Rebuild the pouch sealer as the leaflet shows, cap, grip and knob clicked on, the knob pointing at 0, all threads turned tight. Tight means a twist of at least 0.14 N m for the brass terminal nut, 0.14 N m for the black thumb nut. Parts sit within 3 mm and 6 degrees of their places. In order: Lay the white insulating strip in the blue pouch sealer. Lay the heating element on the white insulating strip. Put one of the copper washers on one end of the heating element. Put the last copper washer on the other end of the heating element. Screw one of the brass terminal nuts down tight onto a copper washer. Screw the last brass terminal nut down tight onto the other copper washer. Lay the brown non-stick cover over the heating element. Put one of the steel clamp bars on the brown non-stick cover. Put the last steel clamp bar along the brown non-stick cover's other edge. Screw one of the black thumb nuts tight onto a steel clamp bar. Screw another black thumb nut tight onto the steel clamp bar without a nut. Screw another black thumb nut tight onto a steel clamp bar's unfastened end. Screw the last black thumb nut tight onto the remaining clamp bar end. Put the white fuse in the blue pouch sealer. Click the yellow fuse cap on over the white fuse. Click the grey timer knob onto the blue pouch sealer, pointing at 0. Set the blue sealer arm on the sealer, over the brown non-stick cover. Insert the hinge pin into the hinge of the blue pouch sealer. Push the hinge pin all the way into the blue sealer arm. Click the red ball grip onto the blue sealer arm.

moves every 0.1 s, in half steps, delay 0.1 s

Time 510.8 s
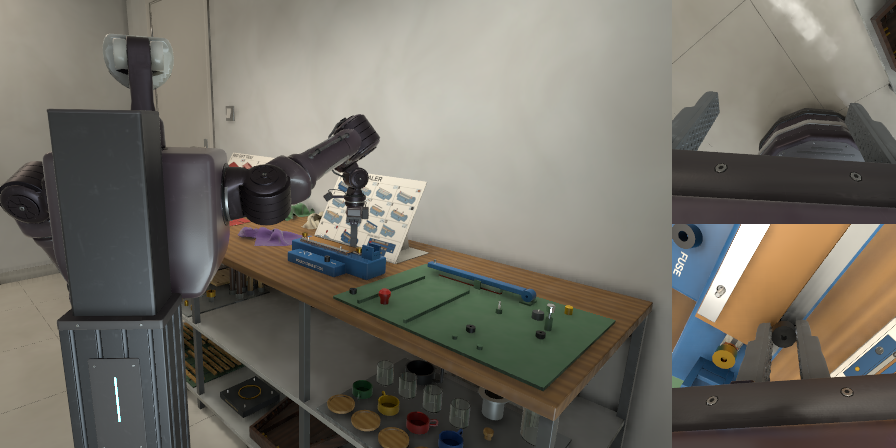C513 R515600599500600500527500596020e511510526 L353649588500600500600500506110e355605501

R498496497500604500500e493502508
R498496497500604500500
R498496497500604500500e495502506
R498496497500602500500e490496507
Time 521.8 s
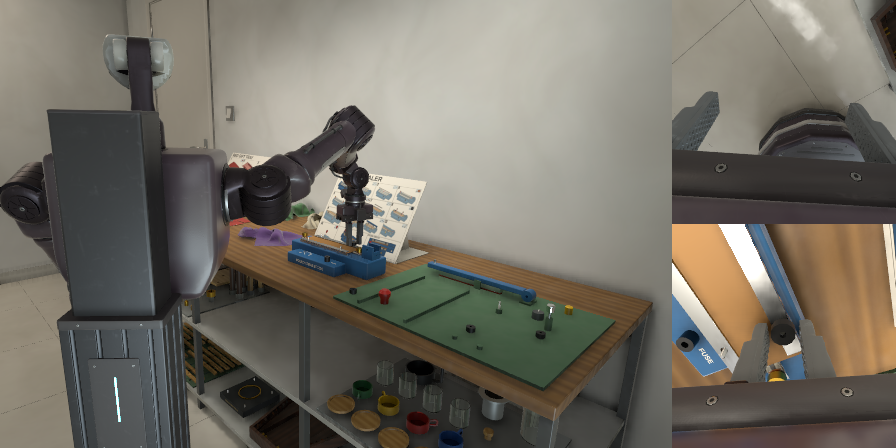C513 R515599599500600500579500562026e507504526 L354649588500600500600500506110e355605501

R498498497500396500500
R498498497500398500500e488492507
R499496498500398500500e495502506
R499498498500396500500e496504505
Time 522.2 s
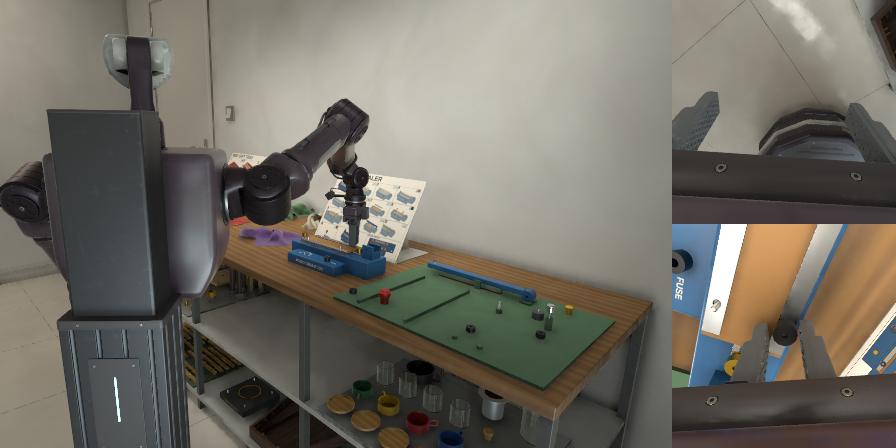C513 R515599599500600499512500599026e505502526 L354649588500600500600500506110e355604501

R499498498500396500500e495504506
R499496498502398499500e496504505
R499496498502398499500e496502505
R497498500500396500500e495502506
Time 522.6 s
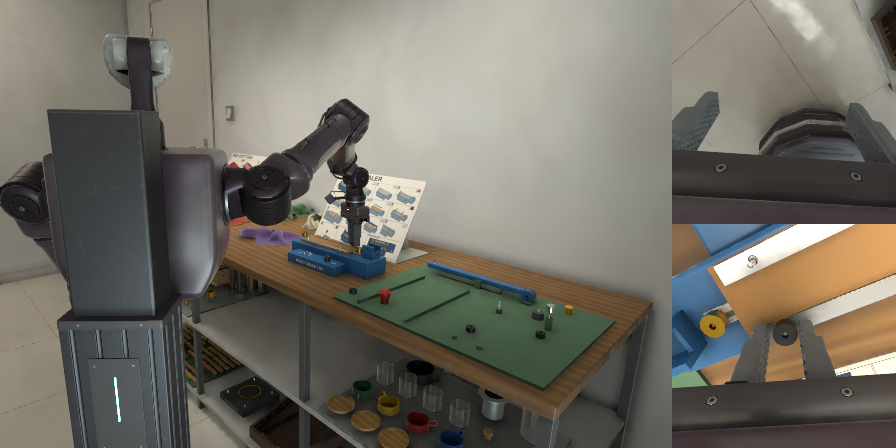C513 R515599599500600500431500572026e504502526 L354649588500600500600500506110e355605501

R496498498500396500500e494504509
R498498497500398500500e498506507
R498498497500398500500e495504506
R498498497500396500500e496506508
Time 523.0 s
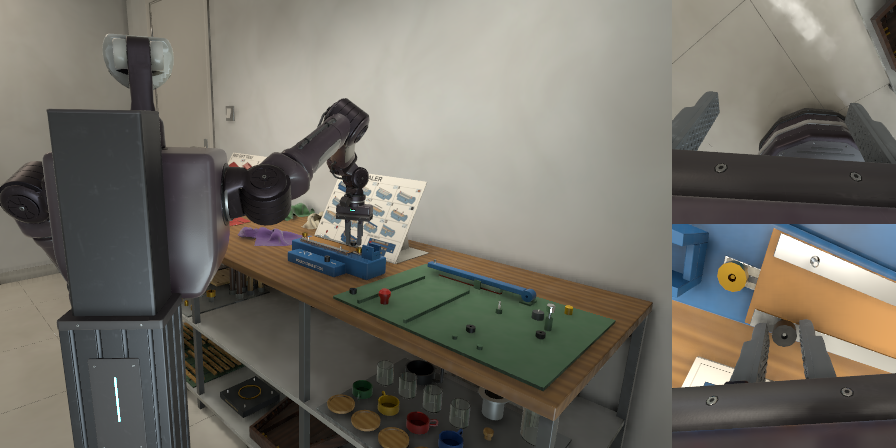C513 R515600599500600500400500502026e504501526 L354649588500600500600500506110e355605501

R498496497500396500500e496506508
R499496498500396500500e495504506
R499498498500396500500e495504506
R498498497500398500500e498504507
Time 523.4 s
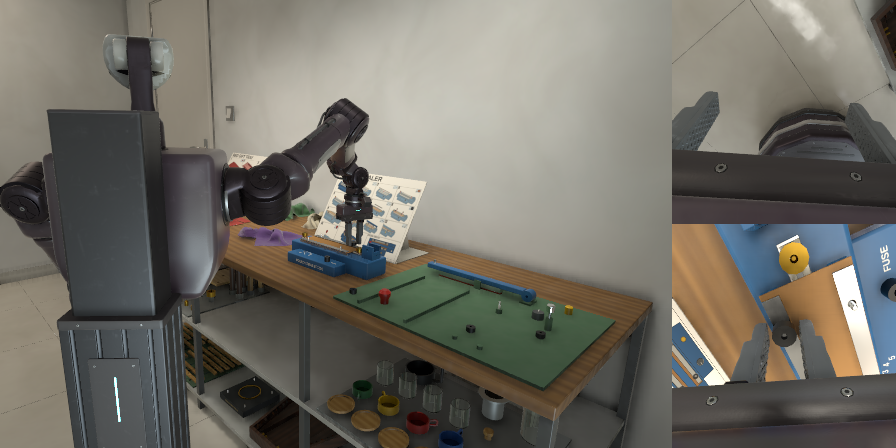C513 R515599599500600500422500438026e504502526 L354649588500600500600500506110e355605501

R498498497500398500500e498504507
R498498497500396500500e492500506
R498498497500396500500
R498496497500420500500
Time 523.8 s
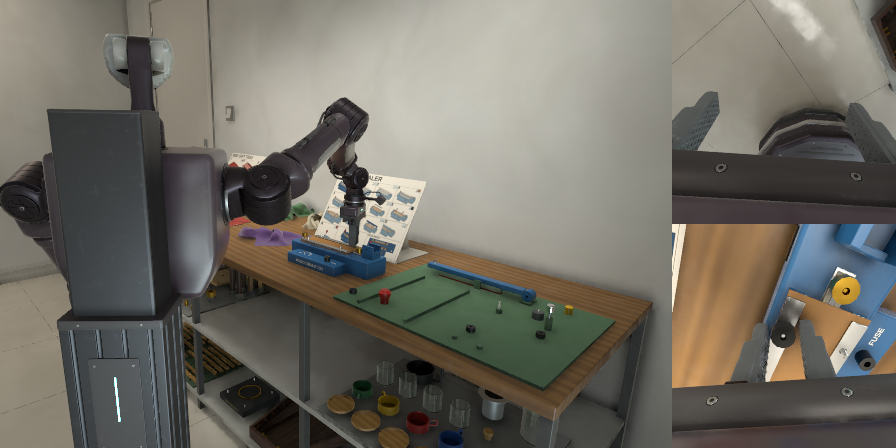C513 R515600599500600500488500401026e503500526 L354649588500600500600500506110e355605501

R498496497500462500500
hold
hold
hold
hold
